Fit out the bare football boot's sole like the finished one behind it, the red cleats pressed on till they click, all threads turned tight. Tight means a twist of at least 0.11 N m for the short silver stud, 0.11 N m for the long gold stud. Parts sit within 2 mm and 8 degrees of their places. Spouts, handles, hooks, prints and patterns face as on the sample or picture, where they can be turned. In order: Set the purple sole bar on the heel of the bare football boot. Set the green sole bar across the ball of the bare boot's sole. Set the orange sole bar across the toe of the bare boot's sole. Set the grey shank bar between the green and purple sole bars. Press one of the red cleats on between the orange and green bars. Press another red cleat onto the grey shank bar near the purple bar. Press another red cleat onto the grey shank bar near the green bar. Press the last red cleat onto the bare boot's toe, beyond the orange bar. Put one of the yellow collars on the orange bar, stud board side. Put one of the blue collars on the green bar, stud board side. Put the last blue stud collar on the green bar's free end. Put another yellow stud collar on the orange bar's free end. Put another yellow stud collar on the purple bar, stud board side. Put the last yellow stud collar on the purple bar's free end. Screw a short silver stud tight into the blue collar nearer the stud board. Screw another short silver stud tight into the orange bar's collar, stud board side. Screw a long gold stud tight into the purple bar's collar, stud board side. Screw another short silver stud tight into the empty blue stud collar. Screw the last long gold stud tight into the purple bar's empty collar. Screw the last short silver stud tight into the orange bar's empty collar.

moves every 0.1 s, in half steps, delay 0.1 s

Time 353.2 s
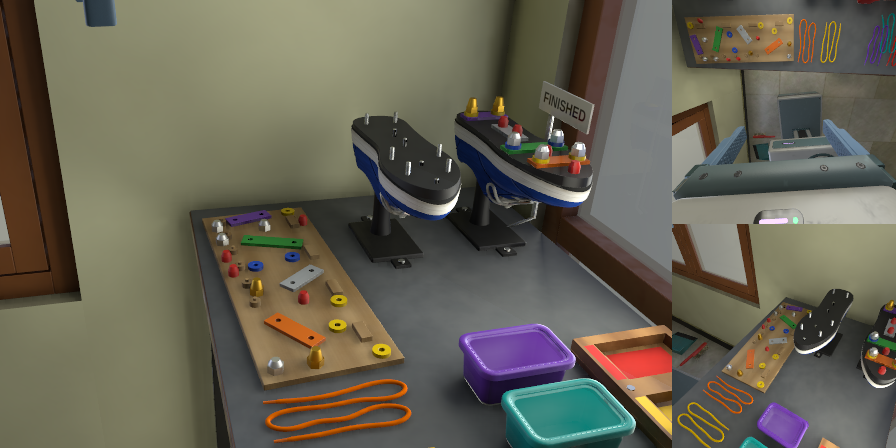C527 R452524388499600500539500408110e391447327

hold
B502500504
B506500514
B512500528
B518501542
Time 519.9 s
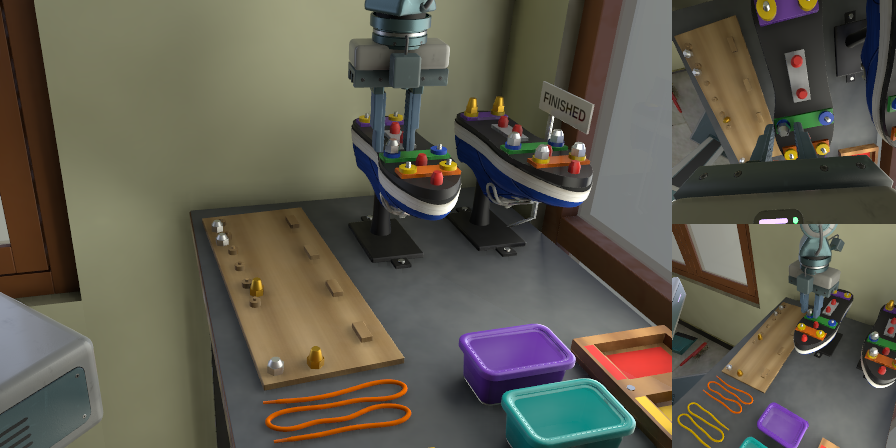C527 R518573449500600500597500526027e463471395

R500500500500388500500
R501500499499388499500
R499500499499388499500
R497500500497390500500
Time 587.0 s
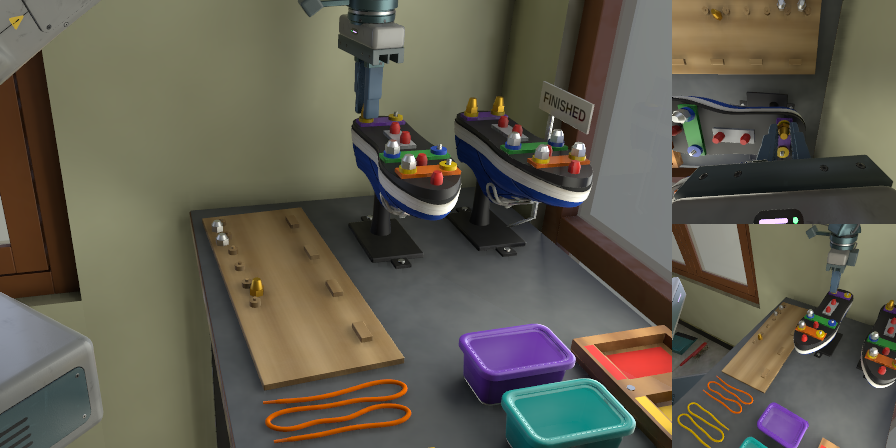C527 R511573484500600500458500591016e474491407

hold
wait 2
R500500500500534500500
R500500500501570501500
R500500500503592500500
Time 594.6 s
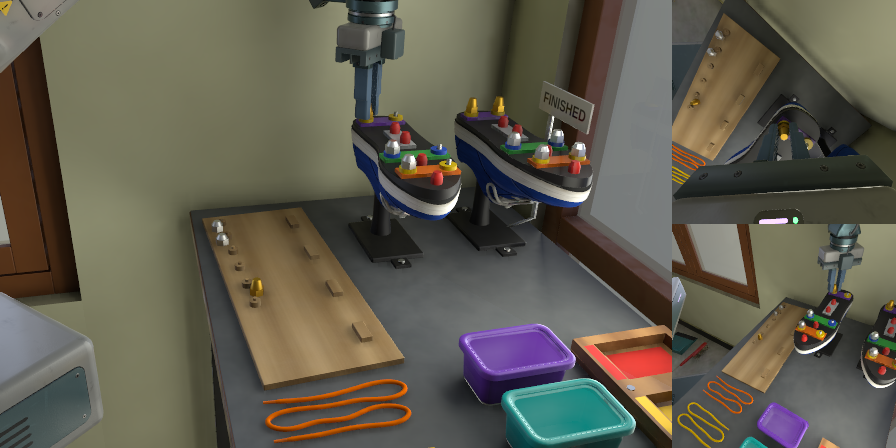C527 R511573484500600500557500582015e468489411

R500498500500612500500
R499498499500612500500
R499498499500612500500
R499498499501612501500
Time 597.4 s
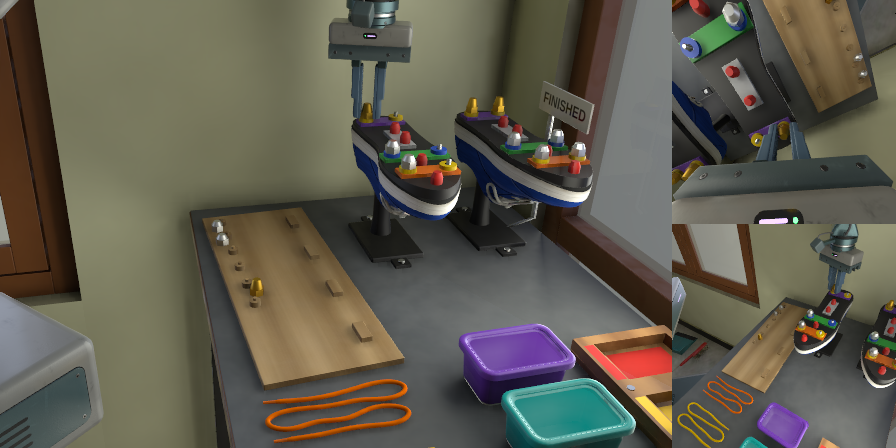C527 R511573484499600500400499509027e447491428

hold
R499500499500494500500
R499500499500466500500
R500500500500434500500
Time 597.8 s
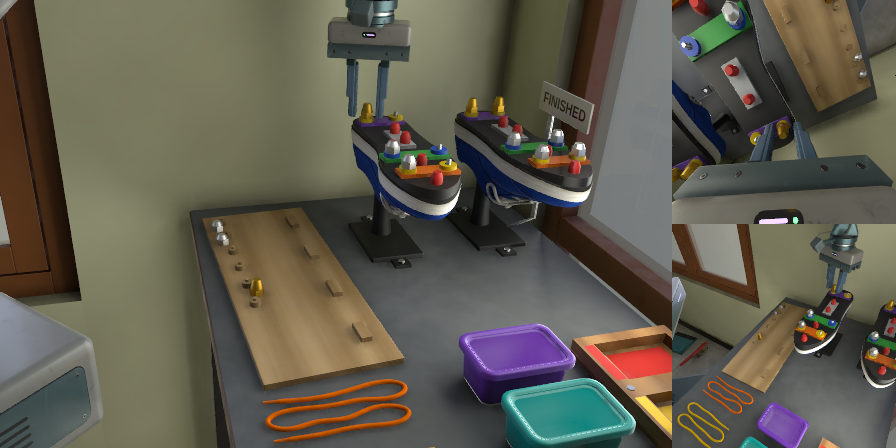C527 R511573484499600500400499507027e447491428

R503500500500410500500
R501500499500396500500
R501500499499390499500
R500500500499388499500
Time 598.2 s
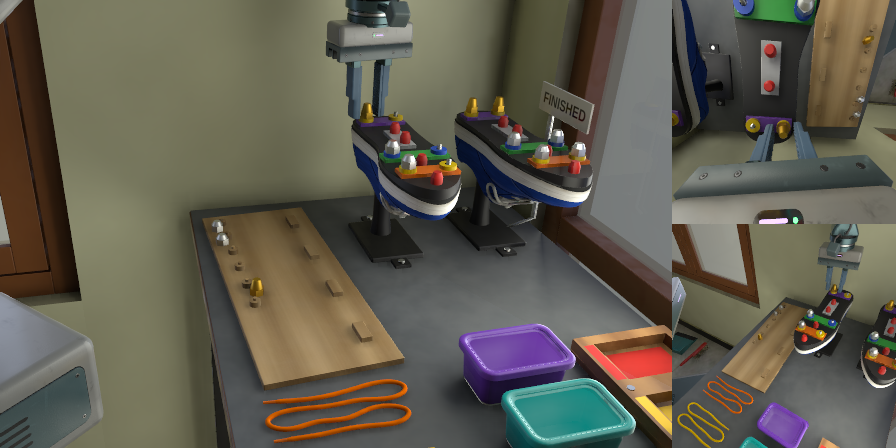C527 R511573484499600500414499449027e450490426

R500500500500388500500
R500498500500394500500
R500498500500430500500
R500500500500468500500
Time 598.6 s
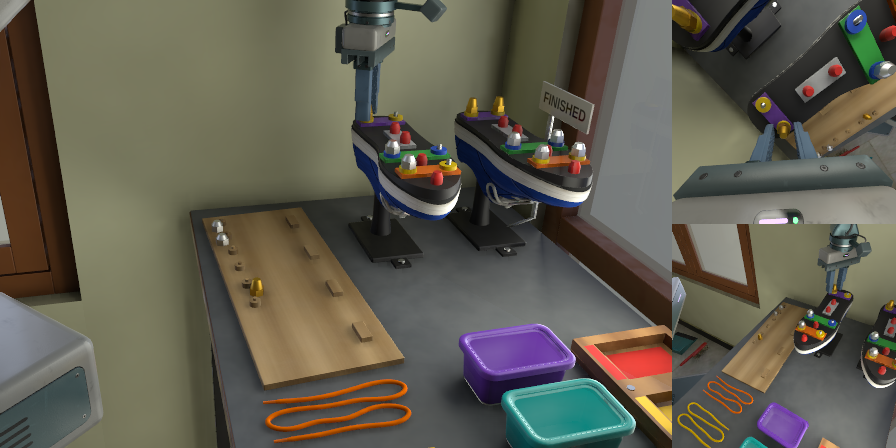C527 R511573484500600500479500402027e454488422

hold
hold
R499490499
R499480499
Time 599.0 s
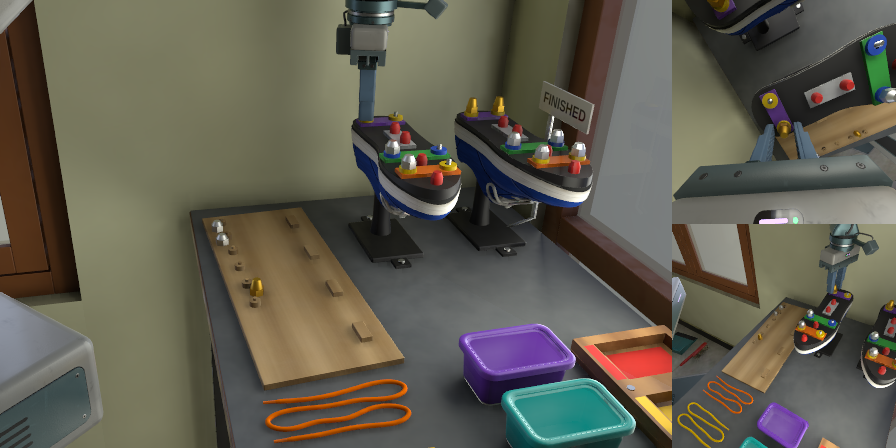C527 R511573484500600500493500400027e454488421

R499468499500498500500
R496464498500494500500
R482474498500484500500
R463492495500476500500
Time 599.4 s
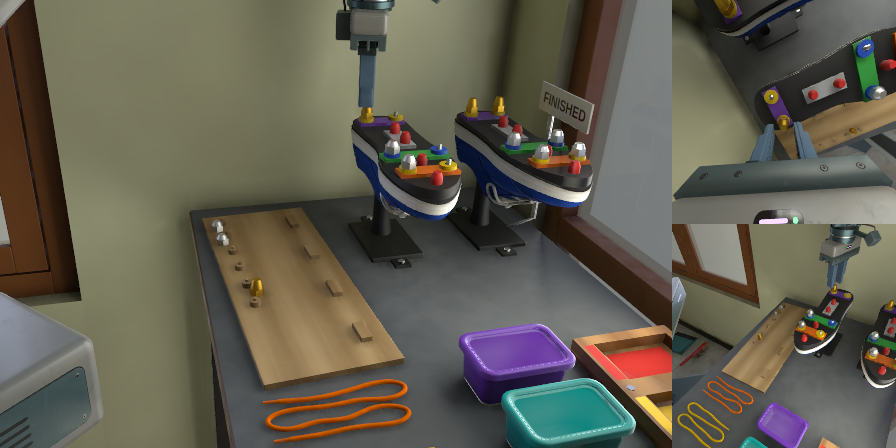C527 R511567484500600500495500400027e454485420

R451508493500470500500
R445520493499464499500
R447526491497462500500
R445528493499464501500
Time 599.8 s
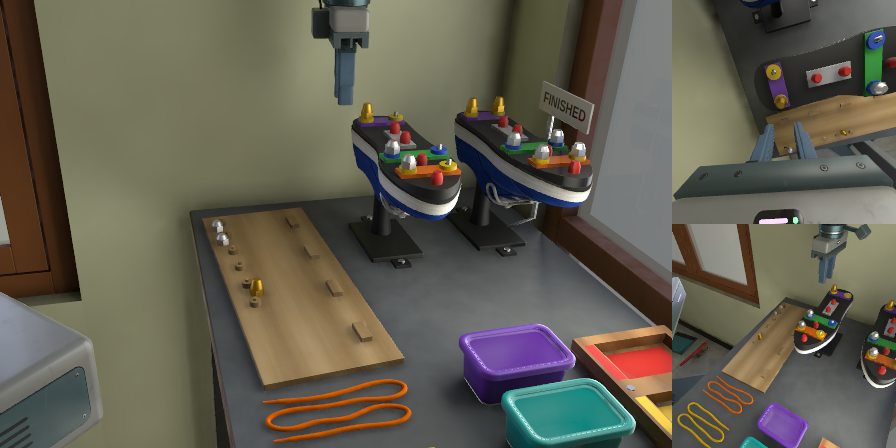C527 R501568482500600500517500401027e449479417

R447530491500464500500
R447532491500462500500
R449532492500464500500
R451534493500464500500
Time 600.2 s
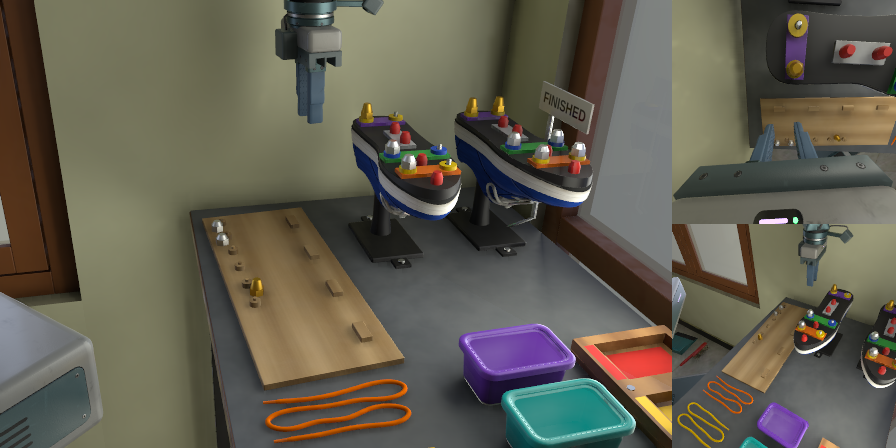C527 R489575480500600500543500410027e445476416

R451534493500464500500
R451536493499462501500
R452538492499462501500
R452538492500464500500
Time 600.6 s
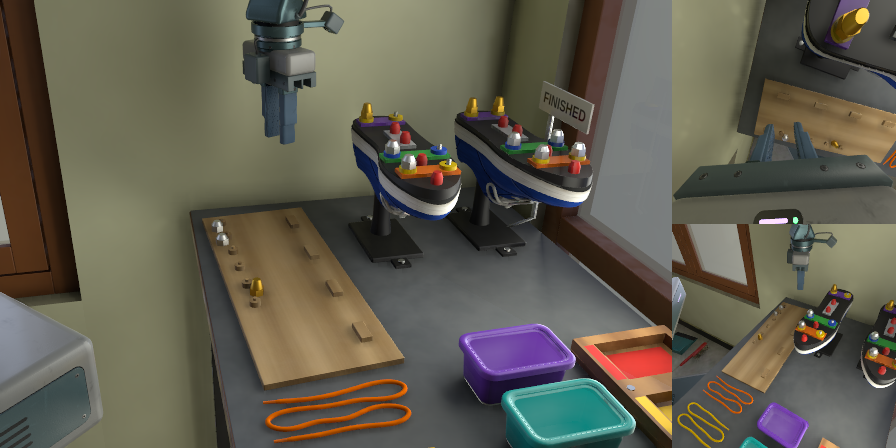C527 R479582479500600500566500425027e443474415

R454538493500464500500
R452540495500464500500
R454542493500464500500
R456542493500464500500
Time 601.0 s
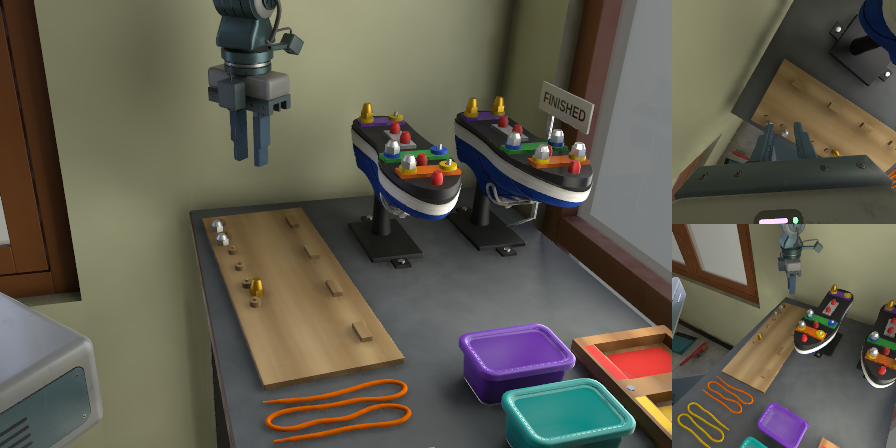C527 R469591477500600500584500446027e441474416

R459542494500464500500
R463544495500464500500
R469542495499468499500
R478538496500474500500
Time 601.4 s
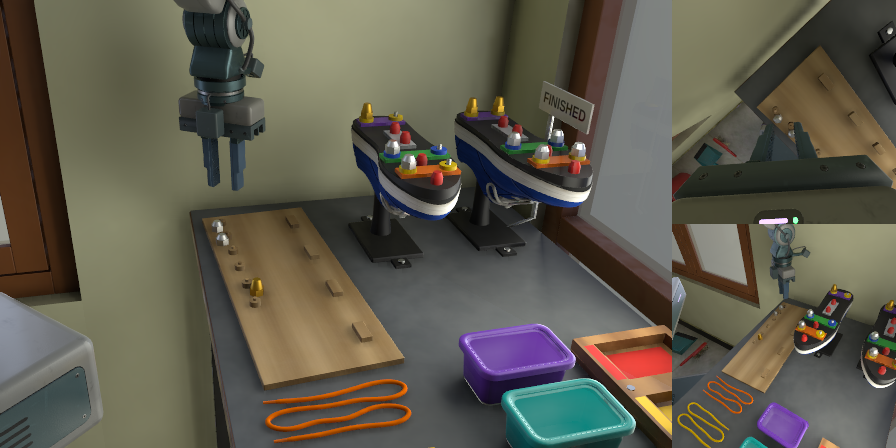C527 R460600475500600500596500471027e441476418

R487528498500482500500
R497516500500490500500
R499508501500494500500
R500502500500498500500
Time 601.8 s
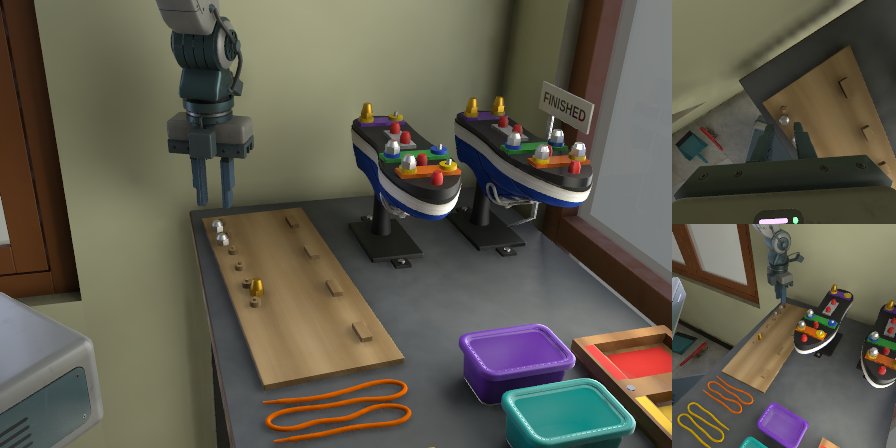C527 R457606475500600500599500485027e442479421

hold
hold
hold
R501506499
R503514497
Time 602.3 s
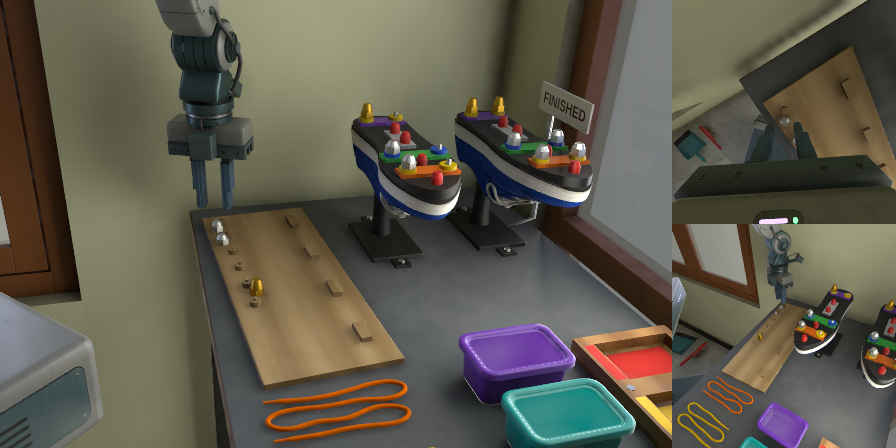C527 R457607475500600500599500486027e442479421

R502522496
R500526497
R500528497
R500526500501500501500
